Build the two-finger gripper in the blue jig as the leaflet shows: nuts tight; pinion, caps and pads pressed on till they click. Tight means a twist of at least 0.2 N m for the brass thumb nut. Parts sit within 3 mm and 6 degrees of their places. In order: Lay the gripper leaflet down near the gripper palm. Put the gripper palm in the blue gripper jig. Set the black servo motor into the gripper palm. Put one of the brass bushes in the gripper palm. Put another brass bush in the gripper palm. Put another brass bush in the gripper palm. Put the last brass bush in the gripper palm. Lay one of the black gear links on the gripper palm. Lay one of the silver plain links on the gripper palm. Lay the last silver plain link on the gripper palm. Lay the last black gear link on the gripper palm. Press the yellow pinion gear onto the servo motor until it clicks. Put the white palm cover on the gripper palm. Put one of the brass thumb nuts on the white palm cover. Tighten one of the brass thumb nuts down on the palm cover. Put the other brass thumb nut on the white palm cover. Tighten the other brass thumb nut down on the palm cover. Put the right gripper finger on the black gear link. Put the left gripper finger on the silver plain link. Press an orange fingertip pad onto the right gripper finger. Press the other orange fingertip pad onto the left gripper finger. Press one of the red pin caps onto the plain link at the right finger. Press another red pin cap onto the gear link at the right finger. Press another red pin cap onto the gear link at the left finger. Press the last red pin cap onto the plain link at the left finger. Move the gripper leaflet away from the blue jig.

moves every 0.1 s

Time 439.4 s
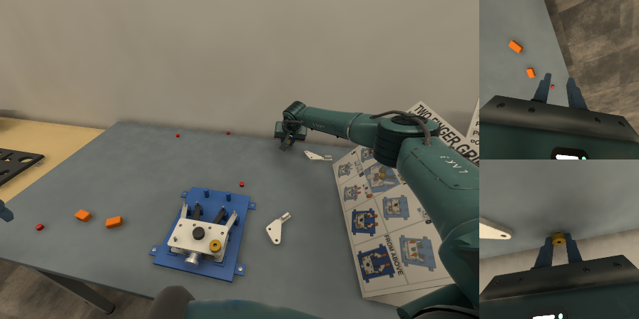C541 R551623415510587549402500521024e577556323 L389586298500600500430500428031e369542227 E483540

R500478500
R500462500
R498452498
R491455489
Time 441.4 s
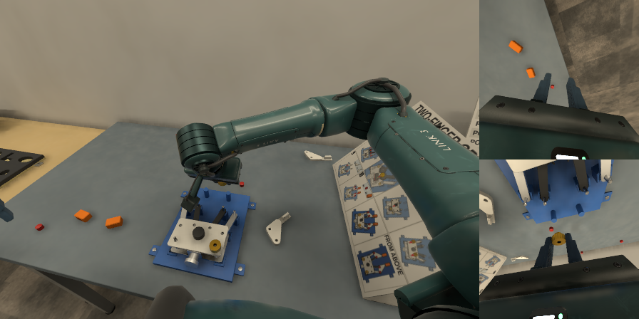C541 R490599336511587548402501521024e558542327 L389586298500600500430500428031e369542227 E483540

R462500452e449493498
R461500451e443481492
R462500452e443478487
R464506454e447489484
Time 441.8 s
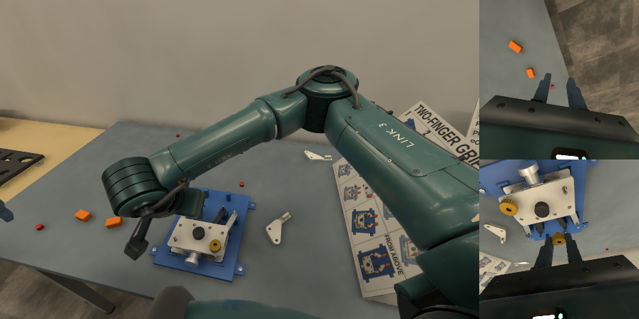C541 R474599316511586549402501521024e535537324 L389586298500600500430500428031e369542227 E483540

R469511460e452493482 Le501496499
R479517473e467498486
R490517487
R497512496
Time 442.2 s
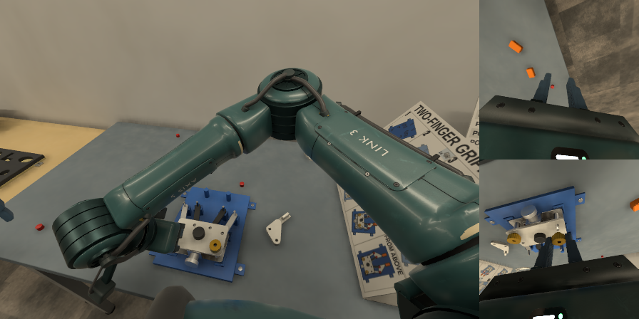C541 R466606306511587549402501521024e520536318 L389586298500600500430500428031e369541226 E483540

hold
hold
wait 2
R500502501
R500503501
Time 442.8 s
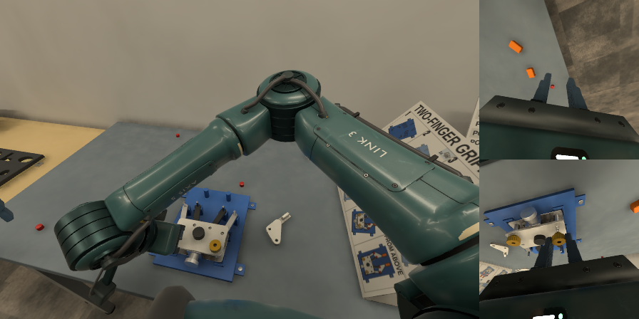C541 R466607306511587548402501521024e520537318 L389586298500600500430500428031e369541226 E483540

R500504501
R500505500
R500505500
R500505500
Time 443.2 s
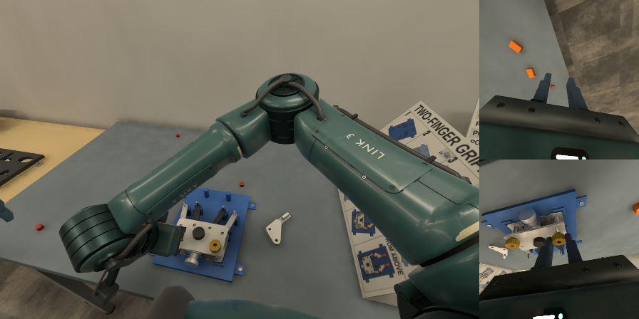C541 R466608306511587549402501521024e520538318 L389586298500600500430500428031e369541226 E483540

R500506499499500500500
R500505500
R500503500
hold
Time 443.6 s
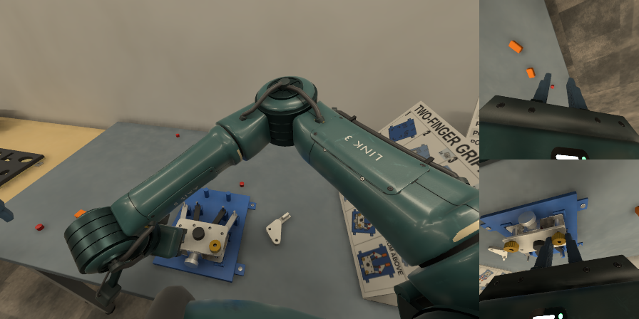C541 R466610306511587548402501521024e519539318 L389586298500600500430500428031e369541226 E483540

hold
R500501499500500500514
R500501499500500500509
hold
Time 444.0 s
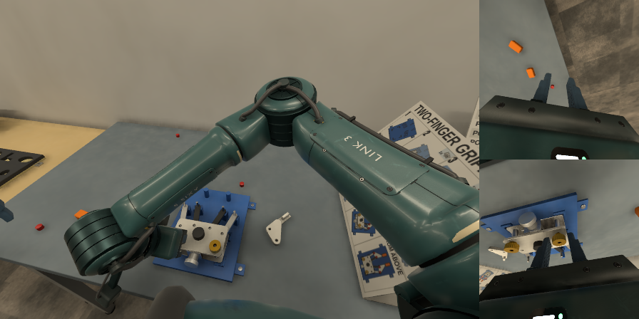C541 R466611306511587548402501521033e519539318 L389586298500600500430500428031e369541226 E483540

hold
R500500501496500501500
R500500501489500502500
R500501500480500504500
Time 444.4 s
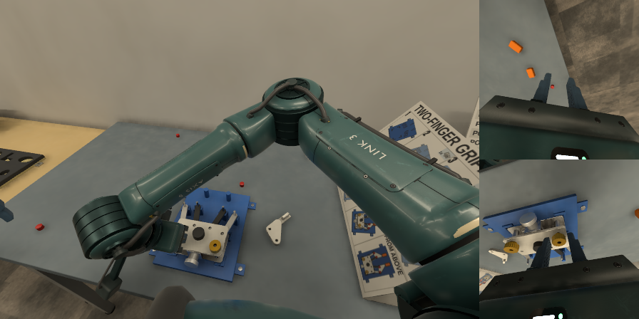C541 R466611306509592538402501521033e522540320 L389586298500600500430500428031e369541226 E483540

R500502499471500506500
R500502499470500506500
R500501499477500505500
R499500499486491502500
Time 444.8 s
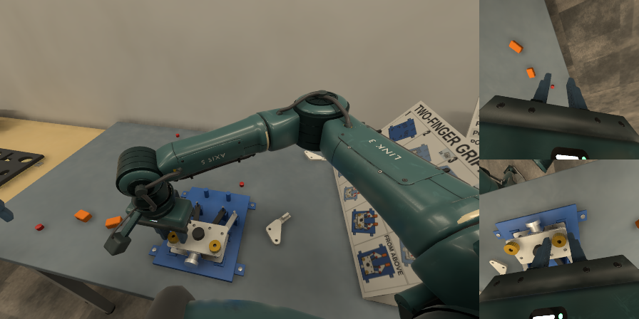C541 R466611305502600502402501519033e535547324 L389586298500600500430500428031e369541226 E483540

R499500499494475501500
R500500500498459500500
R500500500500449500500
R500500500500443500500
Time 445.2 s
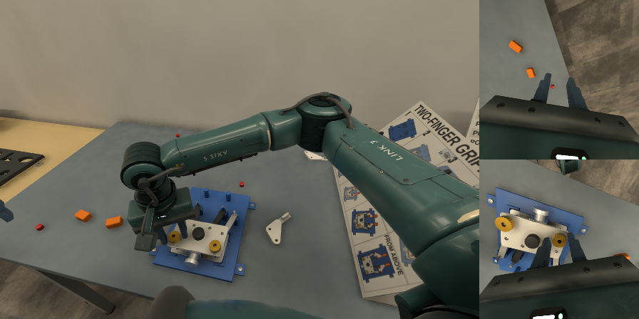C541 R466611305501600499409501458033e537548325 L389586298500600500430500428031e369541226 E483540

R500500500500441500500
R500500500500441500500
R500500500500442500500
R500500500500447500500
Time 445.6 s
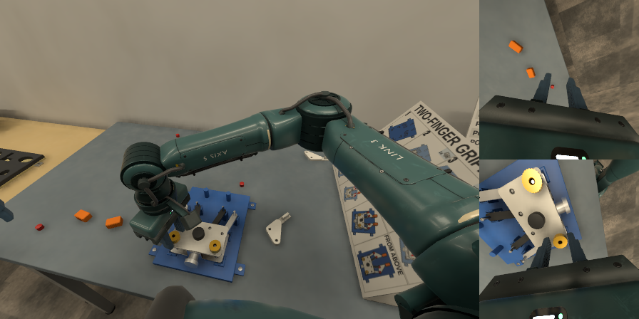C541 R466611305501600499474500404033e537547325 L389586298500600500430500428031e369541226 E483540

R500500500500455500500
R500500500500470500500
R500500500500486500500
R500500500500497500483
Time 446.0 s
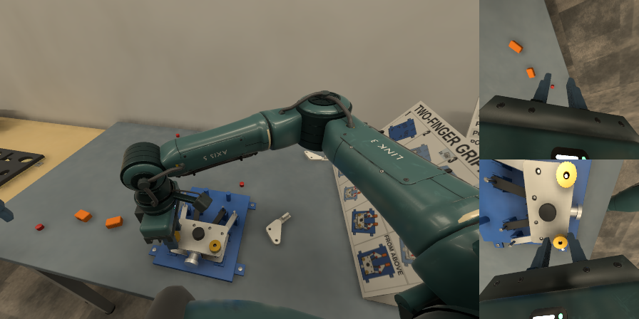C541 R466611305501600499510499400033e537547325 L389586298500600500430500428031e369541226 E483540

hold
hold
hold
hold
hold
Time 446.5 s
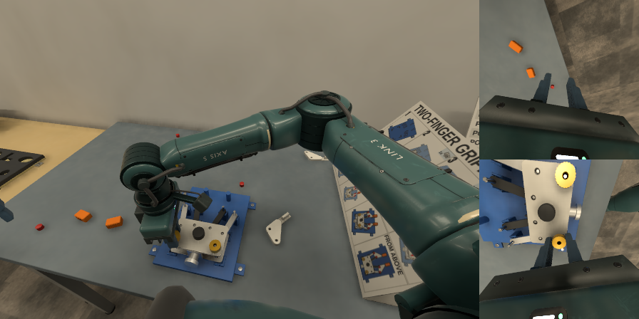C541 R466611305501600499510499400025e537547325 L389586298500600500430500428031e369541227 E483540

R500500501500509500500
R500500501500526500500
R500500501500542500500
R500500501501552500500
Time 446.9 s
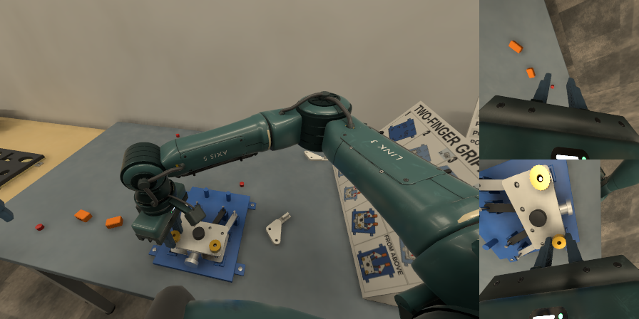C541 R466611305501600499467499406025e537547325 L389586298500600500430500428031e369541227 E483540

R500500501501558500500
R500500501500560500500
R500500501500560500500
R500500501501559500500
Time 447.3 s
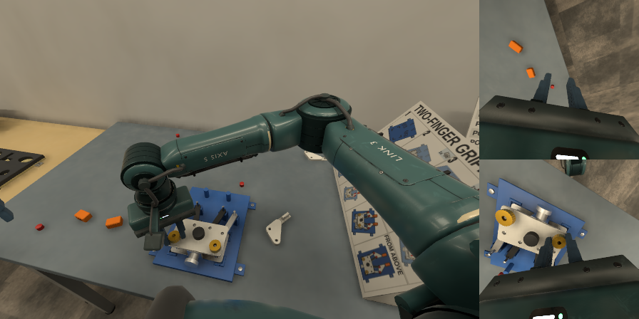C541 R466611305501600499407500464025e537548325 L389586298500600500430500428031e369541226 E483540

R500500501501560500500
R500500501500560500500
R500500501500560499500
R500500501500559499500e500499500
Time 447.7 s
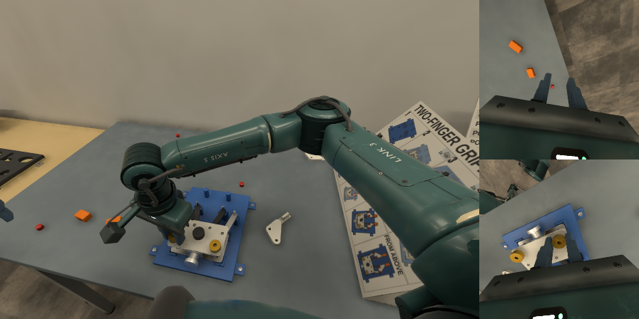C541 R466611305501600499413501550025e537549325 L389586298500600500430500428031e369541227 E483540

R500500501500560500500
R500500501500559500500
R500500501500559499500
R500500501500559499500
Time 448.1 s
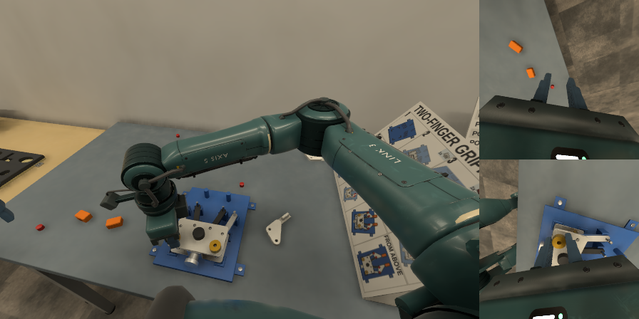C541 R466612305501600499471501596025e537550325 L389587298500600500430500428031e369541226 E483540

R500500501500560500500
R500500501500559500500
R500500501500559499500
R500500501501559500500e499498500
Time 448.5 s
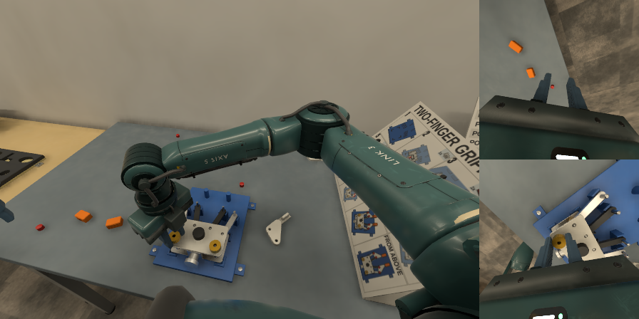C541 R466612305501600499564500577025e537551325 L389587298500600500430500428031e369541226 E483540

R500500501501560500500
R500500501500559500500
R500500501500559500500
R500500501500559500500
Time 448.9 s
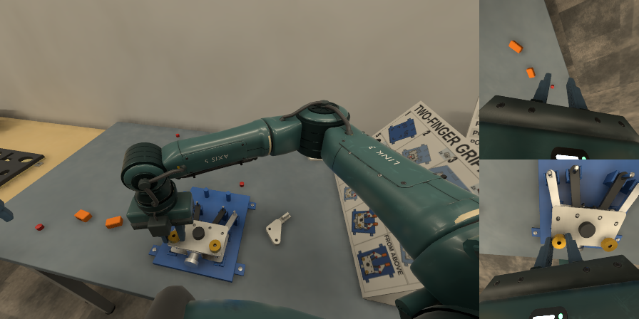C541 R466611305501600499600499500025e537551325 L389586298500600500430500428031e369541226 E483540

R500500501500560500500
R500500501500559500500
R500500501500554500500
R500500501500545500500
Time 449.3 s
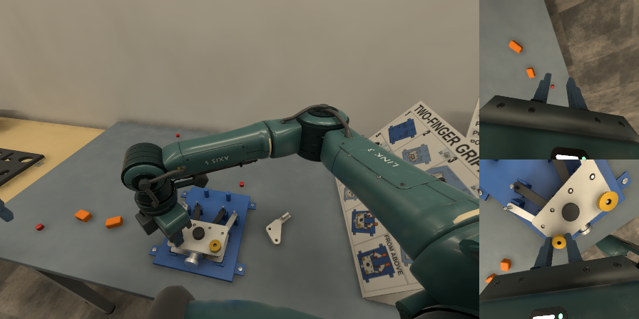C541 R466611305501600499568499427025e538553325 L389586298500600500430500428031e369541227 E483540

R500500501500530500500
R500500501500514500500
hold
hold
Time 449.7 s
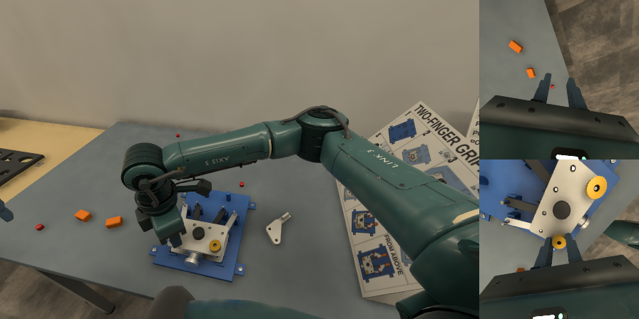C541 R466611305501600499553499415025e538553325 L389586298500600500430500428031e369541227 E483540

R500500501500500500514
R500500501500500500508
hold
hold
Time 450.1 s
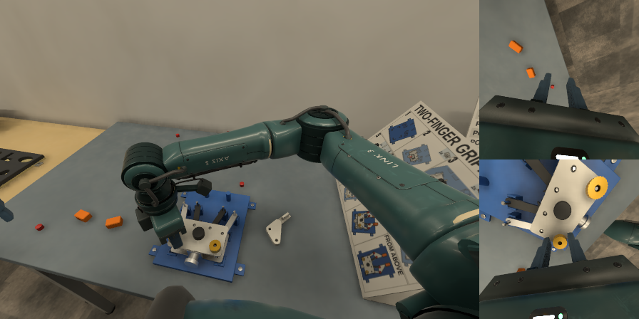C541 R466611305501600499552499415033e538553325 L389586298500600500430500428031e369541226 E483540

R500500500500496500500
R500500500500482500500
R500500500500466500500
R500500499500454500500
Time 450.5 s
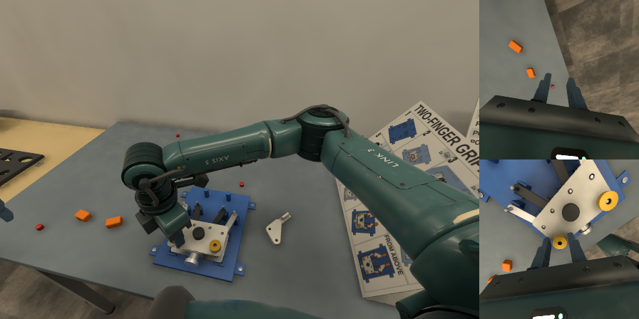C541 R466611306501600499578499438033e538553325 L389586298500600500430500428031e369541226 E483540

R500500499500445500500
R500500500500441500500
R500500500500441500500
R500500500500441500500
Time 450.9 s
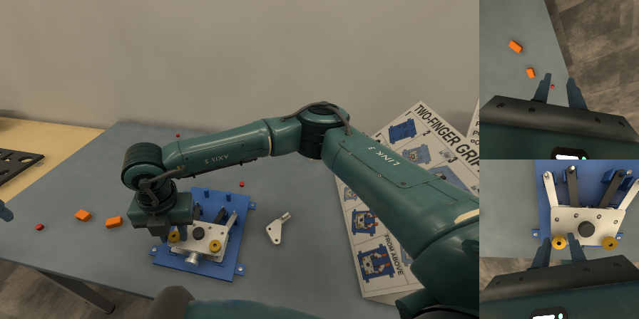C541 R466611305501600499598499518033e537552325 L389586298500600500430500428031e369541226 E483540

R500500500500440500500
R500500500500440500500
R500500500500441500500
R500500500500441500500
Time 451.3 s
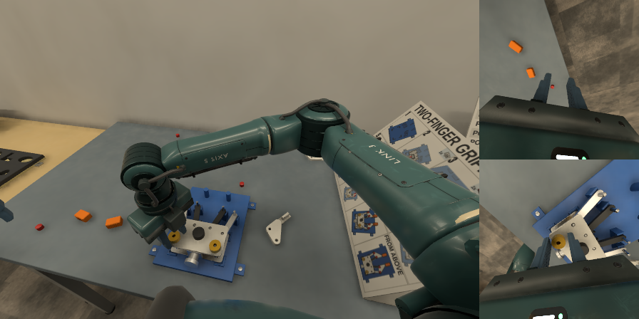C541 R466611305501600499558500581033e537550325 L389586298500600500430500428031e369541226 E483540

R500500500500441500500
R500500500499440500500
R500500500499441500500
R500500500500441500500
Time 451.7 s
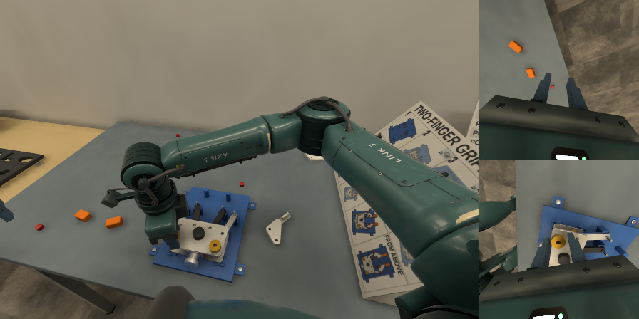C541 R466611305501600499475501597033e537549325 L389586298500600500430500428031e369541226 E483540

R500500500500441501500
R500500500500441500500
R500500500500441500500
R500500500500440500500
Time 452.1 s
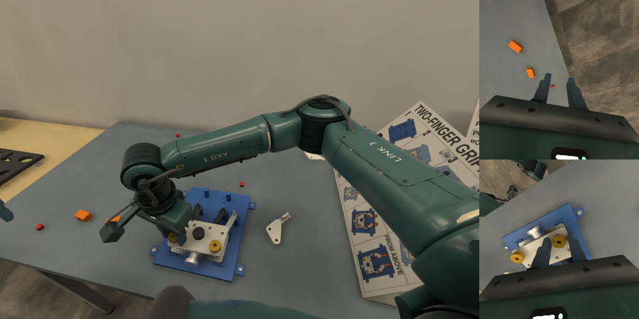C541 R466611305501600499405501533033e537549325 L389586298500600500430500428031e369541226 E483540

R500500500500441500500
R500500500500441500500
R500500500500441500500
R500500500500441500500
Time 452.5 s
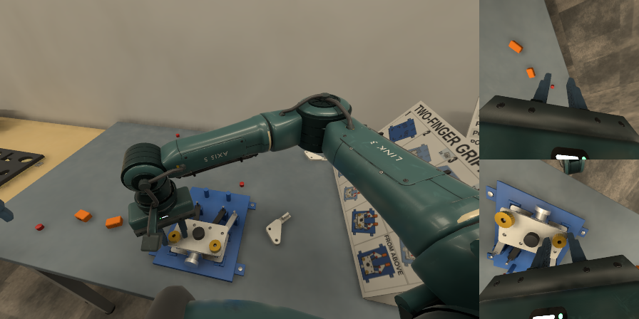C541 R466611305501600500414501449033e537548325 L389586298500600500430500428031e369541226 E483540

R500500500500440500500
R500500500500440500500
R500500500500442500500
R500500500500451500500
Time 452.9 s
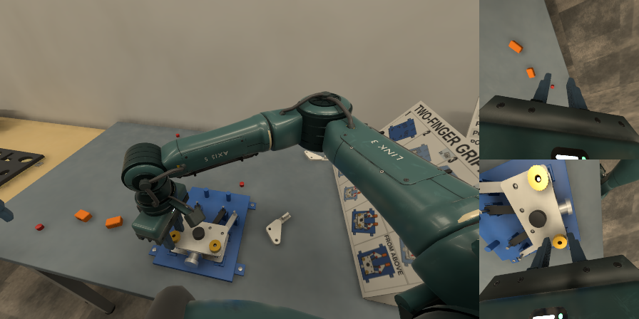C541 R466611305501600499482500402033e537547325 L389586298500600500430500428031e369541226 E483540

R500500500500461500500
R500500500500478499500
R500500500500493499483
R500500500500499500500
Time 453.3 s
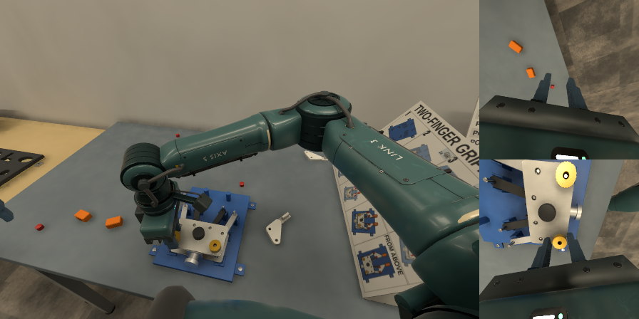C541 R466611305501600499509499400027e537547325 L389586298500600500430500428031e369541226 E483540

R500500500
hold
R500500501500503500500
R500500501500517500500
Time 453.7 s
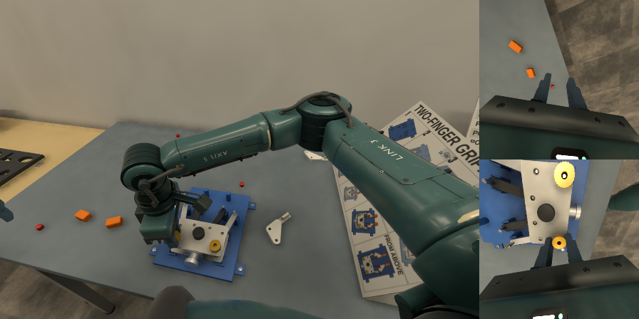C541 R466612305501600499505499400025e537547325 L389586298500600500430500428031e369541227 E483540

R500500501500534500500
R500500501500548500500
R500500501500555500500
R500500501500560500500
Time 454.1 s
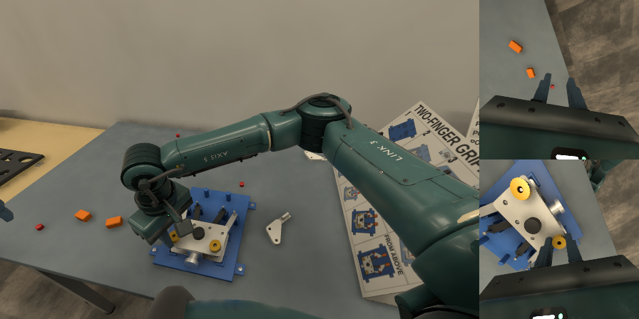C541 R466612305501600499439500421025e537548325 L389586298500600500430500428031e369541227 E483540

R500500501500560500500
R500500501500559500500
R500500501500559500500
R500500501500560499500e500499500
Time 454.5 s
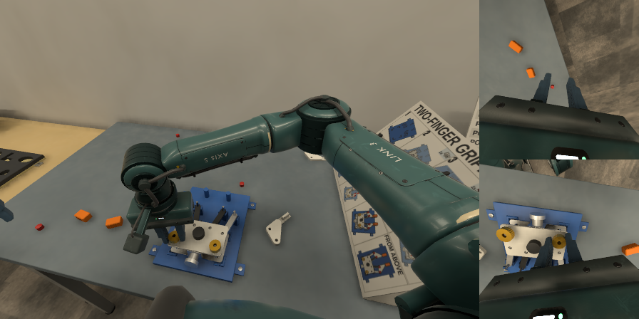C541 R466612305501600499401501485025e537549325 L389586298500600500430500428031e369541226 E483540

R500500501500561499500
R500500501501560500500
R500500501501560499500
R500500501500559499500
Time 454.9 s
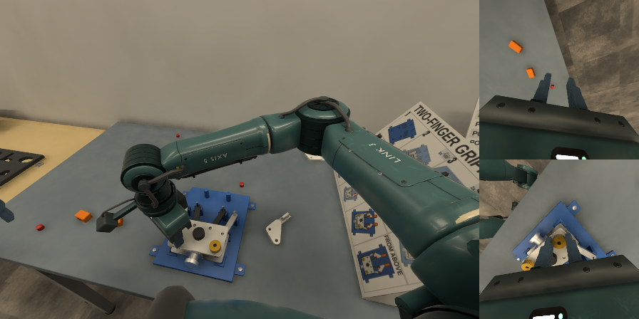C541 R466612305501600499433501575025e537549325 L389587298500600500430500428031e369541226 E483540

R500500501500559500500
R501500501500560500500
R501500501500559500500
R500500501500560500500e500500500
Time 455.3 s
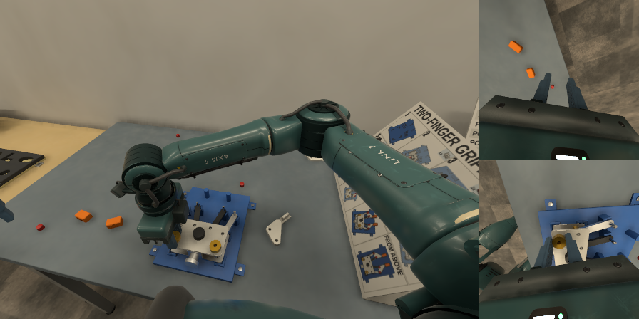C541 R466612305501600499515501599025e537551325 L389587298500600500430500428031e369541226 E483540

R500500501500559500500
R500500501500559500500
R500500501500560499500
R500501501500559499500
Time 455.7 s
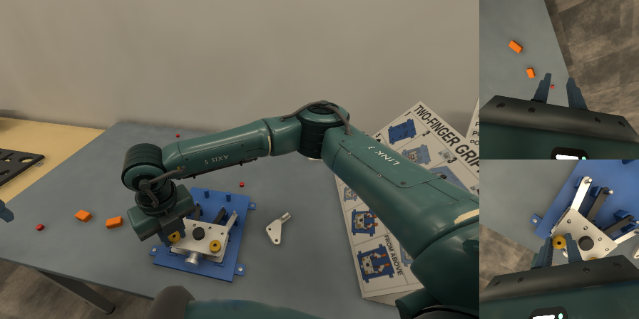C541 R466612305501600499580500561025e537551325 L389587298500600500430500428031e369541226 E483540

R500500501501559500500
R500500501501559500500
R500500501500559500500e500500500
R500500501500559500500
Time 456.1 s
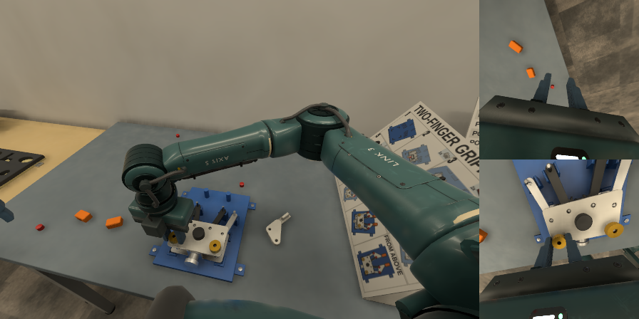C541 R466612305500600499598499479025e537552325 L389587298500600500430500428031e369541226 E483540

R500500501500558499500
R500500501500550499500
R500500501500538500500
R500500501500522500500
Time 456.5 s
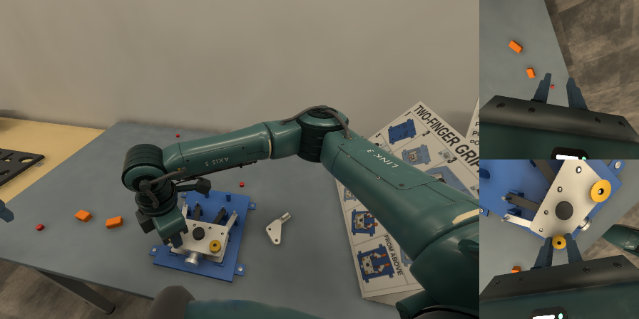C541 R466612305501600499555499417025e538553325 L389587298500600500430500428031e369541226 E483540

hold
hold
hold
R500500501500500500514
R500500501500500500508
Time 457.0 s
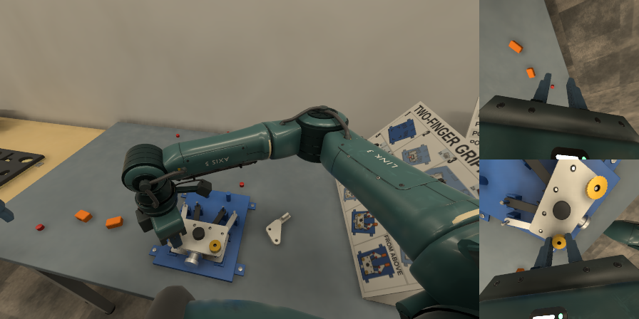C541 R466612305501600499553499415025e538554325 L389587298500600500430500428031e369541226 E483540

hold
hold
R500500499500490500500
R500500499500474500500
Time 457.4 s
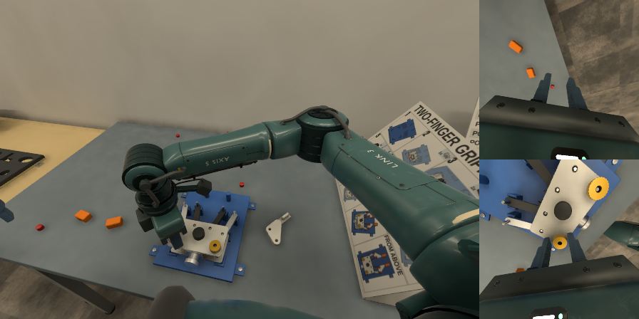C541 R466612306501600499554499416033e538553325 L389587298500600500430500428031e369541226 E483540

R500500500500458500500
R500500500500448500500
R500500500500443500500
R500500500500441500500
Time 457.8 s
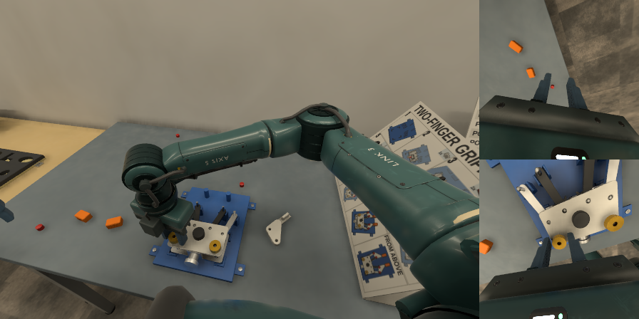C541 R466612305501600499597499475033e537552325 L389587298500600500430500428031e369541226 E483540

R500500500500441500500
R500500500500440500500
R500500500500441500500
R500500500500441500500
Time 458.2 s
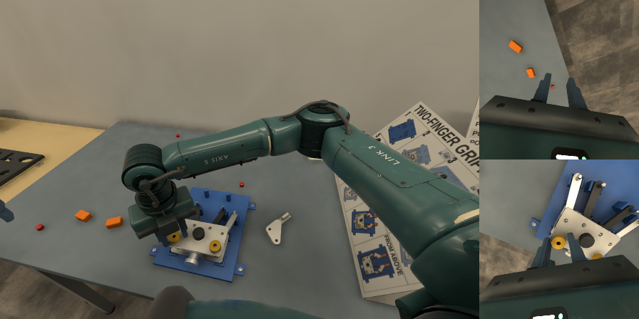C541 R466612305501600499581500558033e537551325 L389587298500600500430500428031e369541226 E483540

R500500500500441500500
R500500500500440500500
R500500500499441500500
R500500499499441500500
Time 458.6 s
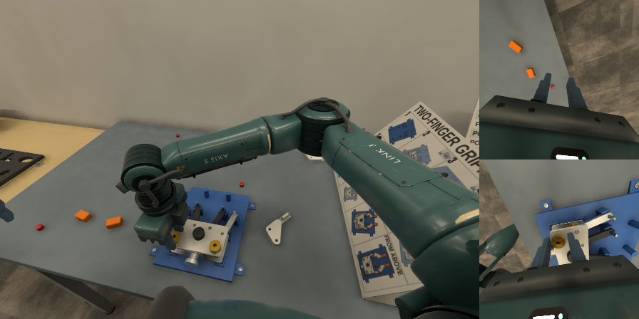C541 R466612305501600499507501600033e537550325 L389587298500600500430500428031e369541226 E483540

R500500500500441501500
R500500500500441501500
R500500500500441500500
R500500500500441499500
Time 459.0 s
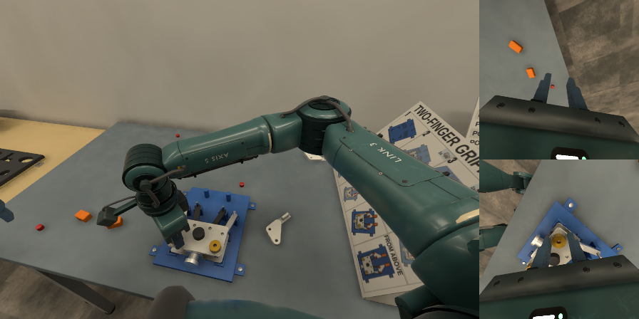C541 R466612305501600499428501569033e537549325 L389587298500600500430500428031e369541226 E483540

R500500500500441500500
R500500500500441500500
R500500500500442500500
R499500500500441500500
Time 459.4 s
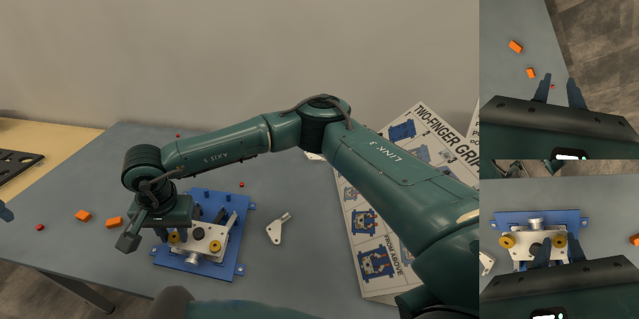C541 R466612305501600499400501490033e537548325 L389587298500600500430500428031e369541226 E483540

R500500500500440500500
R500500500500441500500
R500500500500440500500
R500500500500441500500
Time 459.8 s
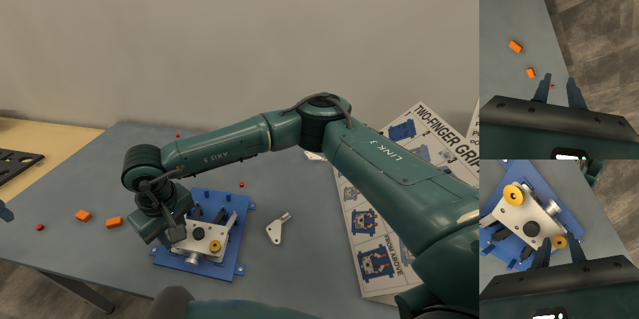C541 R466612305501600500445500417033e537547325 L389587298500600500430500428031e369541226 E483540

R500500500500447500500
R500500500500456500500
R500500500500470499500
R500500500500485499500
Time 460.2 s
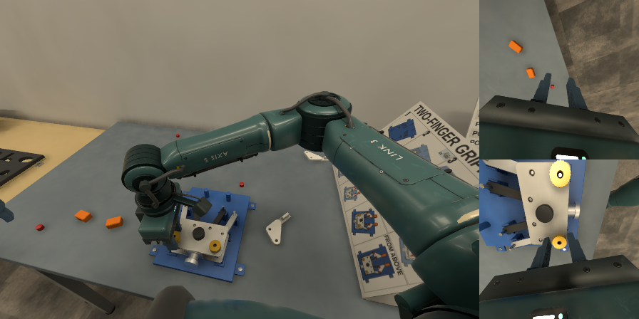C541 R466612305501600500506500400033e537547325 L389587298500600500430500428031e369541226 E483540

R500500500500496500483
hold
hold
hold
